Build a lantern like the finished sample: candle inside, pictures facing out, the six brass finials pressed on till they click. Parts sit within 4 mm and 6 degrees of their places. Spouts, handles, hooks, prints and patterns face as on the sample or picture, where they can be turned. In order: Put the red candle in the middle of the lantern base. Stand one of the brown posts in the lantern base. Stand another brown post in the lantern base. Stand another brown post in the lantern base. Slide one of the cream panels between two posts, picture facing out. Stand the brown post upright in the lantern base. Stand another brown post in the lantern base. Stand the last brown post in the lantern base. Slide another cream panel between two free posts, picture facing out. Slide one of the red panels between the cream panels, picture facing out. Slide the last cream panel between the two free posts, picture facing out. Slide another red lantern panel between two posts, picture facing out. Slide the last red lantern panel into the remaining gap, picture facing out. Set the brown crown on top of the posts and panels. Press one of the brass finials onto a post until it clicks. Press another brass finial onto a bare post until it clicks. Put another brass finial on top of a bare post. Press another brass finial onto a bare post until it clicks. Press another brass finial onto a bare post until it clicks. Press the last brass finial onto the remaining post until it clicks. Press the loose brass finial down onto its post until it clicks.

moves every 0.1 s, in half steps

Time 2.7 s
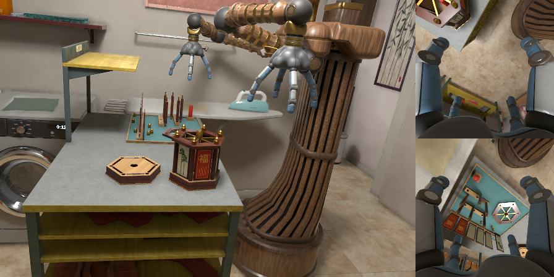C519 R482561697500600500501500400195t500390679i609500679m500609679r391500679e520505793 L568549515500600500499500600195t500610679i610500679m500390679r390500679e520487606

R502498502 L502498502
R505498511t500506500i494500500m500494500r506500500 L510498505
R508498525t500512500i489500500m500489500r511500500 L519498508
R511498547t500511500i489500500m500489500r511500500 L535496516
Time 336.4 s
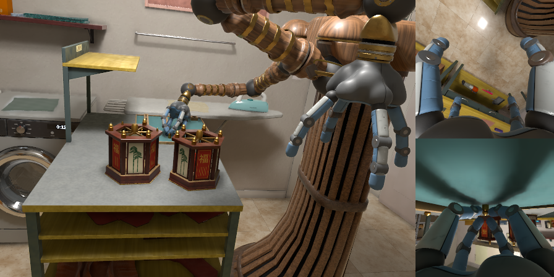C519 R465624625477564427554446435022t500478678i521504678m500519676r482500675e578574716 L572549394500600500498500600195t500610679i610500679m500390679r390500679e501481468

Rt500491500i510497500m500511502r488500502
Rt500492501i509497501r489500503
Rm500507502r491500502
hold
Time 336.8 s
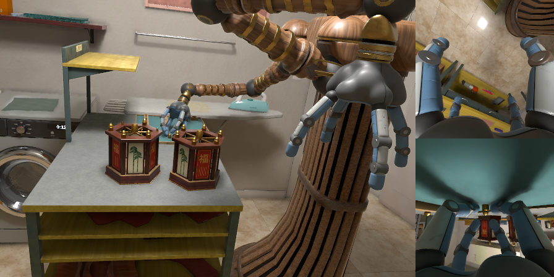C519 R465624625477564427554446435040t500470679i530501678m500529678r471500678e578574716 L572549394500600500498500600195t500610679i610500679m500390679r390500679e501481468

Rt500498500i501499500m500502501r497500501
Ri501499500m500502501
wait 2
R502496498t500498501
R502492498
R502484500t500499500
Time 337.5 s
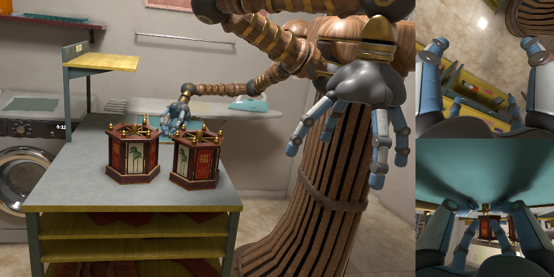C519 R465623625477564427554446435044t500468679i531500679m500531679r469500679e578574716 L572549394500600500498500600195t500610679i610500679m500390679r390500679e501481468

R502478500t500501500e491484505
R502478498502500498500
R502480498506500497500
R502484498515500495500
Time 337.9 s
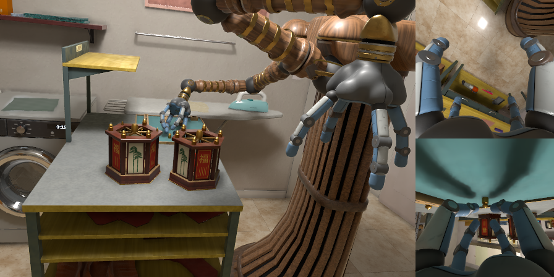C519 R465619625478566428553447434043t500469679i531500679m500531679r469500679e576569718 L572549394500600500498500600195t500610679i610500679m500390679r390500679e501481468

R500488498523500494500
R500490496529500491500
R503490494533500487500e429414509
R503492494533502487500e423410502
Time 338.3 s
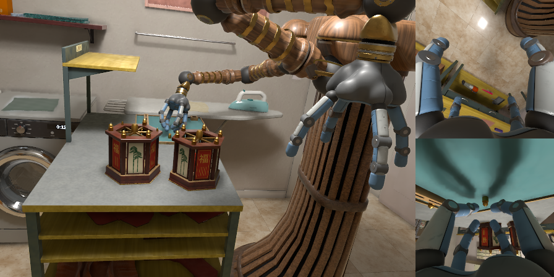C519 R465618625483581444550458424043t500469679i531500679m500531679r469500679e565553721 L572548394500600500498500600195t500610679i610500679m500390679r390500679e501481468

R502492496535502488500
R502492496535500490500
R503492494535500490500
R503494494535502488500
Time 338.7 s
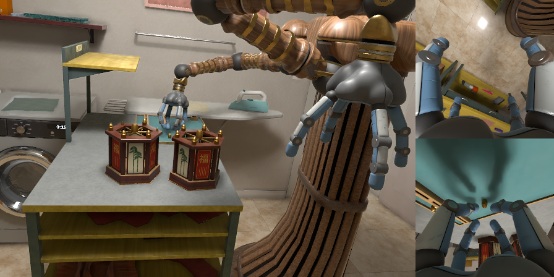C519 R465617625490594468546476414043t500469679i531500679m500531679r469500679e548536718 L572549394500600500498500600195t500610679i610500679m500390679r390500679e501481468

R500494496535500488500
R500496496533500489500
R502496496531500491500e426450452
R502496496523500492500
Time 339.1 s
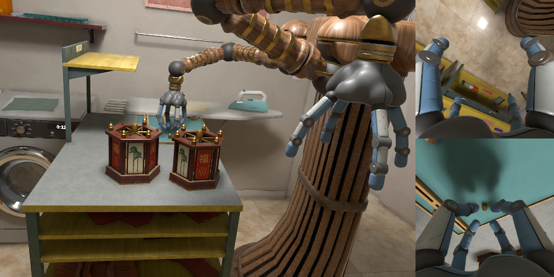C519 R465617625497600493544495410043t500469679i531500679m500531679r469500679e532523709 L572549394500600500498500600195t500610679i610500679m500390679r390500679e501481468

R502496498515502495500
hold
hold
hold
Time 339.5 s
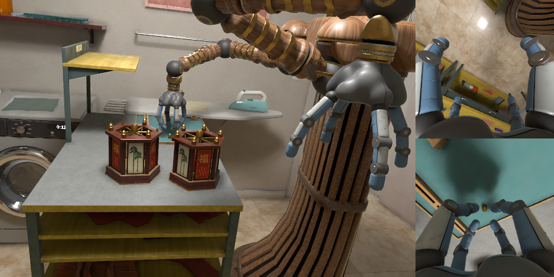C519 R466616625499600500543500410043t500469679i531500679m500531679r469500679e528521706 L572549394500600500498500600195t500610679i610500679m500390679r390500679e501481468

hold
R500508496500498498500t500503500i498500500m500497500r503500500
R499518494t500505500i496500500m500495500r505500500
R499530494t500505500i496500500
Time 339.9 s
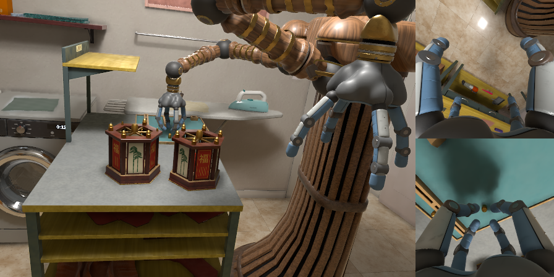C519 R465618625501600500544500410039t500471679i530500679m500529679r471500679e527522705 L572549394500600500498500600195t500610679i610500679m500390679r390500679e501481468

R500538496t500505500i496500500m500495500r505500500
R502534500i495500500m500496500r504500500e493518493
R502522500t500503499i497500499m500496499r504500499
R502510500t500505498i493500497m500492497r508500497
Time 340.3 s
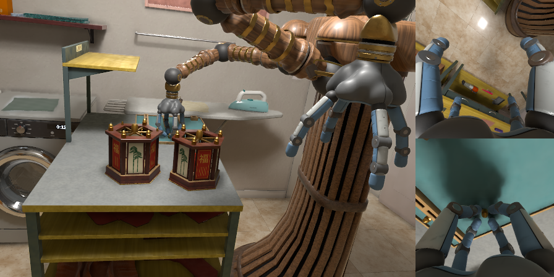C519 R465626624501600500544499410029t500476679i525500679m500524679r476500679e526526704 L572549394500600500498500600195t500610679i610500679m500390679r390500679e501481468

Rt500501500i499500500m500499500r501500500
Rt500499501m500501501r499500501
hold
Rt500502501i499500501m500499501r501500501
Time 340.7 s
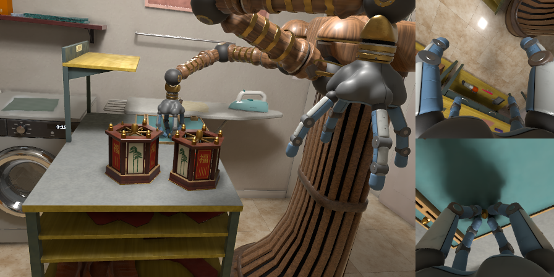C519 R465626624500600500544500410027t500477679i524500678m500523679r477500679e526527704 L572549394500600500498500600195t500610679i610500679m500390679r390500679e501481468

Rt500508500i493500500m500492500r508500500
Rt500506500i489500500m500492500r505500500
Rt500506500i495500500r506500500
Rt500505500i495500500m500495500r505500500
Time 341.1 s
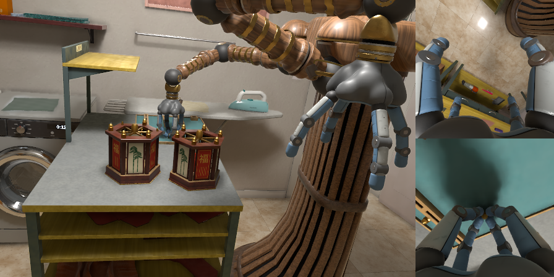C519 R465626624500600500544500410013t500483680i517500679m500516679r483500679e526526704 L572549394500600500498500600195t500610679i610500679m500390679r390500679e501481468

Rt500503498i497500498m500496498r504500498
Rt500506496i492500495m500491495r508500495
Rt500507495i490499494m500489493r509500494
hold
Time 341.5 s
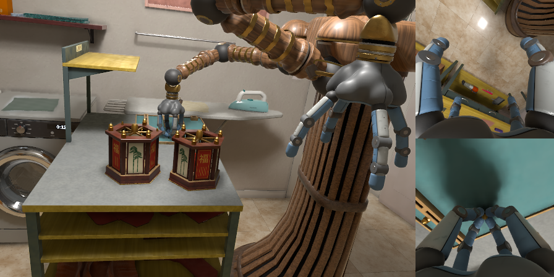C519 R465626624500600500544500410011t500485679i516500678m500515679r485500678e526526704 L572549394500600500498500600195t500610679i610500679m500390679r390500679e501481468

hold
R502484500
R502466498
R503448492500498500500
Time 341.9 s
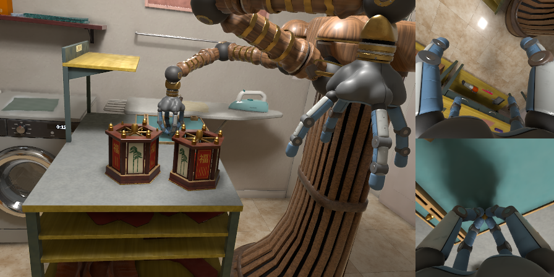C519 R465623624500600500544500410011t500485679i516500678m500515679r485500678e526525704 L572549394500600500498500600195t500610679i610500679m500390679r390500679e501481468

R502436482500496500500e489464491 Le495504506
R500428460500494500500e476458477
R498428438500492500500e461464464 Le497502506
R498434421500490500500e451472451
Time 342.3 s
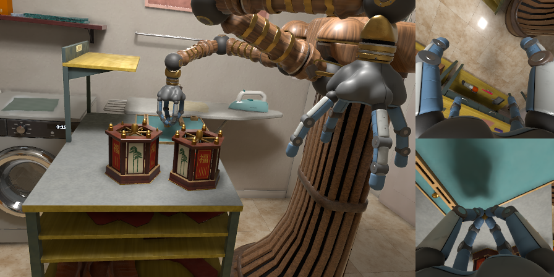C519 R464606613500600500549500413011t500485679i516500678m500515679r485500678e522516700 L572548394500600500498500600195t500610679i610500679m500390679r390500679e501482468

R497440413500490500500m501491494e446472442
R499450407500490500500t500507496i491499495m501490494e444482436
R498454405500490500500e445486432
R498462403500490500500e443488424
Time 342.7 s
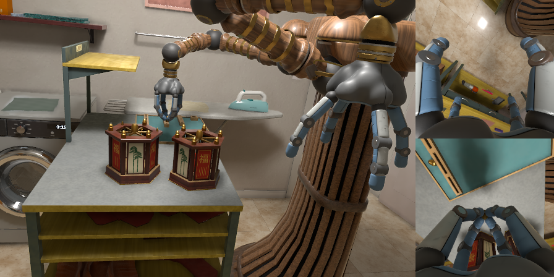C519 R464595592500600500555500417011t500485679i515500678m500515678r485500678e510510687 L572549394500600500498500600195t500610679i610500679m500390679r390500679e501481468

R498466399498490500500e446490420
R498470399498490500500e450490419
R500470400498490500500e454490417
R498470399500490500500
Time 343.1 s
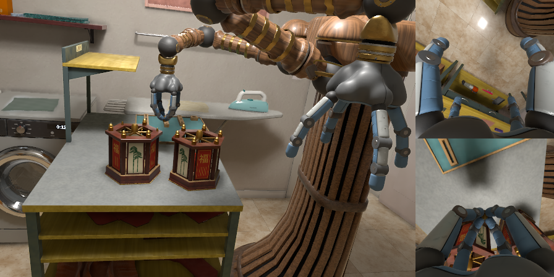C519 R463589572501600500561500421011t500485679i515500678m500515678r485500678e499507669 L572549394500600500498500600195t500610679i610500679m500390679r390500679e501481468

R498470401500490502500
R498472401498492502500e467494412
R498470401498492500500e471490409
R498470401500490500500e474494403
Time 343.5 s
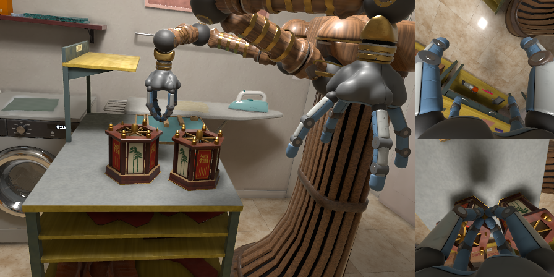C519 R462582546501600500567500426011t500485679i515500678m500515678r485500678e492505649 L572549394500600500498500600195t500610679i610500679m500390679r390500679e501481468

R500472403500490502500e479496407
R501474416498492502500e486496420
R499480434498494502500t500508495i490499494m501489494r509501495e491498433
R500496460498496502500t500509495i489499494m501488493r510501494
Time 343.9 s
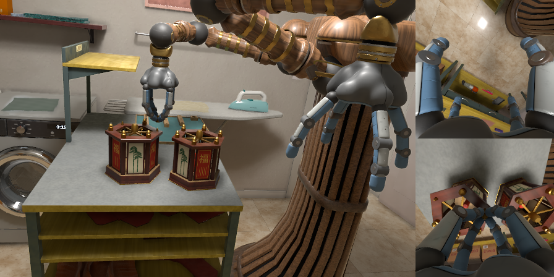C519 R462577528500600500571500430010t500485678i515500678m500515678r485500678e489504630 L572549394500600500498500600195t500610679i610500679m500390679r390500679e501481468

R502508482t500507496i492499496m501491495r507501496
R500508496
R502502500
hold
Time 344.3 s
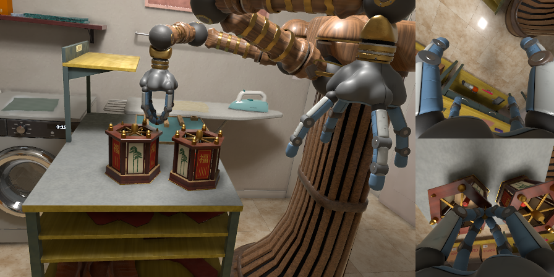C519 R461579527500600500572500430011t500485678i516500678m500515678r485500678e488505628 L572549394500600500498500600195t500610679i610500679m500390679r390500679e501481468

hold
hold
hold
R504498504
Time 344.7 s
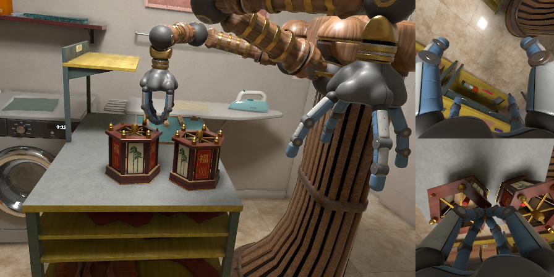C519 R462579526500600500572500430011t500485678i516500678m500515678r485500678e488505628 L572549394500600500498500600195t500610679i610500679m500390679r390500679e501481468

R503498506
hold
hold
hold
R502506502
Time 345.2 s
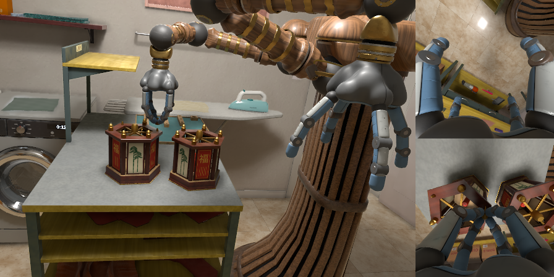C519 R462579527500600500572500430011t500485678i516500678m500515678r485500678e488505628 L572549394500600500498500600195t500610679i610500679m500390679r390500679e501481468

R504514504
R504516504
R504514502
R502510502
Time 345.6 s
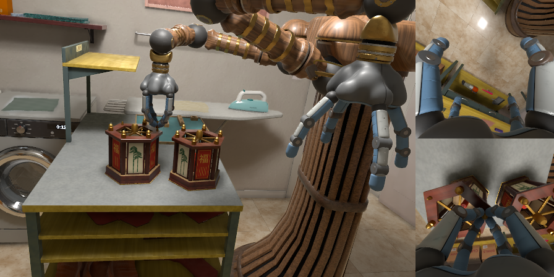C519 R462583527500600500572500430011t500485678i516500678m500515678r485500678e488507629 L572549394500600500498500600195t500610679i610500679m500390679r390500679e501481468

R502510502
R502510502
R504508502
R504504502
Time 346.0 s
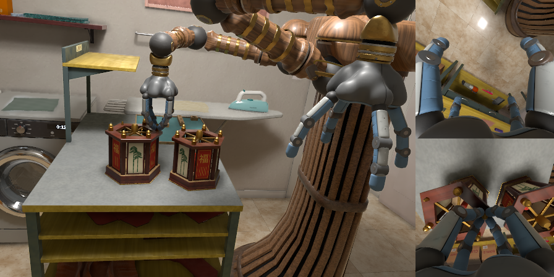C519 R462585527500600500572500430011t500485678i516500678m500515678r485500678e488509629 L572549394500600500498500600195t500610679i610500679m500390679r390500679e501481468

hold
hold
R502506504t500510494i486500492m501485492r512500493
R502514504t500512493i484500490m501483490r515500491e499504494
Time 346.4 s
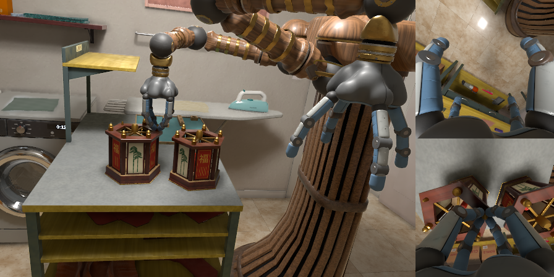C519 R462586527500600500572500430010t500485678i515500678m500515678r485500678e488509629 L572549394500600500498500600195t500610679i610500679m500390679r390500679e501481468

R502522504t500513492i482499489m501481488r516500490
R504532504t500514491i480499488m501478487r518500489
R501538506t500516491i478500486m500477485r522500486
R501542506502500498500t500516490i477500485m500476484r523500485
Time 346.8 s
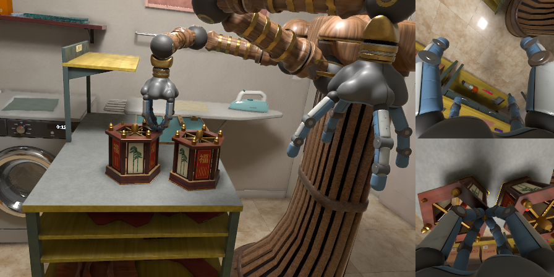C519 R462586527499600499572500430009t500486677i515500677m500515677r486500677e488509629 L573549394500600500498500600195t500610679i610500679m500390679r390500679e501481468

R501542506m500476485
hold
R501542506t500516491r523500486
hold
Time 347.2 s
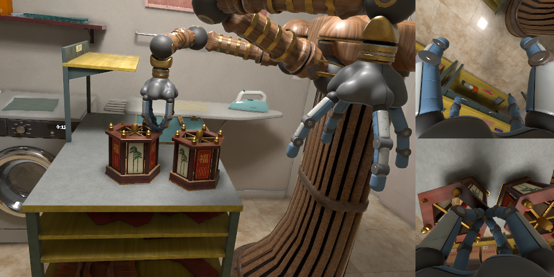C519 R462587527500600500572500430009t500486677i515501676m500515677r486500676e488509628 L573549394500600500498500600195t500610679i610500679m500390679r390500679e501481468

R503538506t500512493i482499490m500481489r518500490
R502516504t500504498i494500497m500493497r506500497
R502494502t500499500i501500500m500501500r499500500
R502492500t500499500e501492494
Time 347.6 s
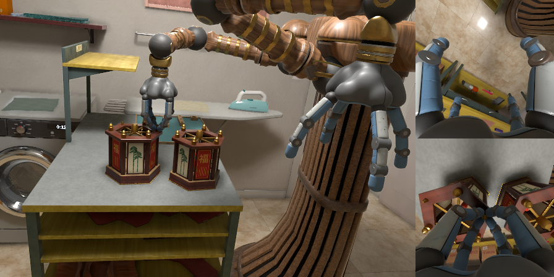C519 R461586527501600500572500430013t500484678i516501677m500516678r484500677e488509628 L572549394500600500498500600195t500610679i610500679m500390679r390500679e501481468

Rt500499499i501500499m500501499r499500499
Rt500498499i501500499m500501499r499500499
R506492503
R504486502m500501500r499500500
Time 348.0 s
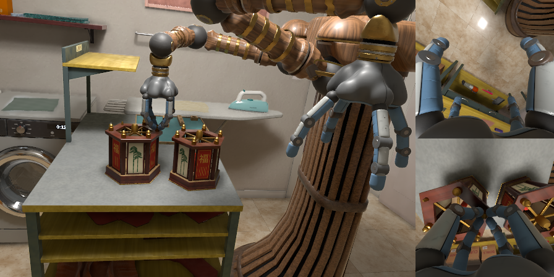C519 R462585527500600500572500430016t500482677i517501676m500517677r483500676e488508628 L573549394500600500498500600195t500610679i610500679m500390679r390500679e501481468

R502476502
R500462502t500499501i501500501m500502501r499500501
R502450502t500498502i502500502m500503502r497500502
R504456502t500497502i503499502r497500502e503478494
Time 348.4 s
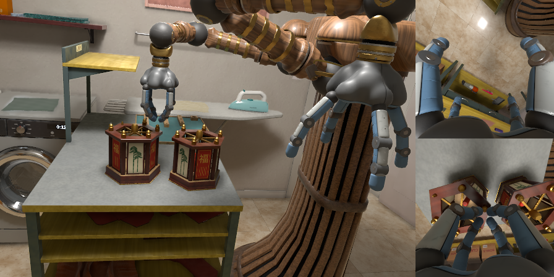C519 R462576527500600500572500430019t500480678i519501678m500519678r481500678e488504628 L572549394500600500498500600195t500610679i610500679m500390679r390500679e501481468

R504472502m500502501r497500501
R502486502i502500501
R502496502t500499500m500501500
Rm500501500
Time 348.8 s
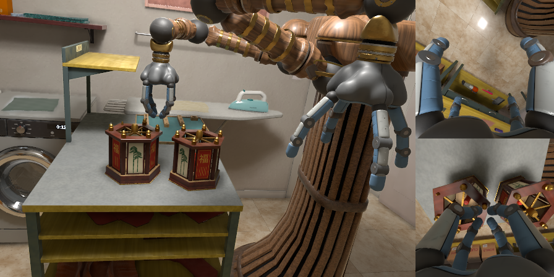C519 R462574527500600500572500430022t500479679i521500679m500521678r479500678e489502628 L572549394500600500498500600195t500610679i610500679m500390679r390500679e501481468

Ri501500500
Rt500499501i502500501m500501501r498500501
Rt500487505i517500506m500513505r483500506
Rt500459509i560500509m500542509r440500509
Rt500429504i590500497m500570504r410500498
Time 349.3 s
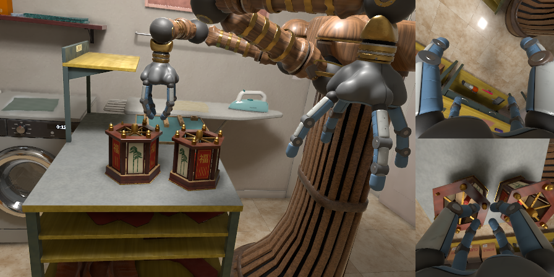C519 R462574527500600500572500430052t500463684i540500686m500535684r460500685e489502628 L572549394500600500498500600195t500610679i610500679m500390679r390500679e501481468

Rt500437498i597500479m500574495r403500480
Rt500451491i564500477m500552491r436500477
Rt500475493r468500482
Rt500487496i516500489r487500491
